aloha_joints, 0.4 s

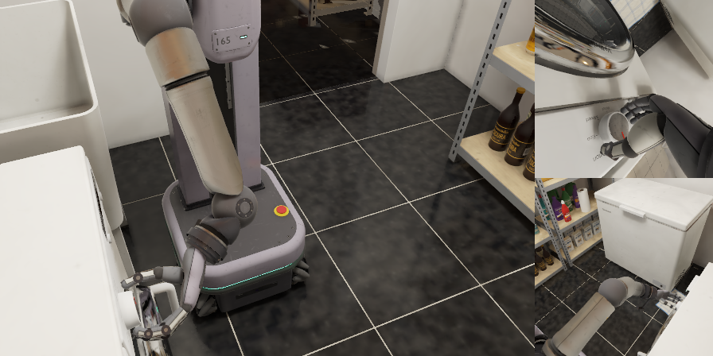R joints 111 4 8 77 70 64 -153, 605 -317 778, -2 -100 -1, 86 -1 -52, 56, tips 13 5 105, 18 75 106, 3 72 105, -10 72 102. Torso joints 616. Camera 1007 -278 1366, -67 27 -69, 38 93 0
[1.941, 0.069, 0.147, 1.339, 1.213, 1.110, -2.673, 0.70, 0.013, 0.005, 0.105, 0.018, 0.075, 0.106, 0.003, 0.072, 0.105, -0.010, 0.072, 0.102, 0.616]

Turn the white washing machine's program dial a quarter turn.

[1.941, 0.075, 0.142, 1.340, 1.208, 1.104, -2.671, 0.55, 0.013, 0.011, 0.105, 0.018, 0.071, 0.106, 0.004, 0.064, 0.105, -0.010, 0.064, 0.102, 0.616]
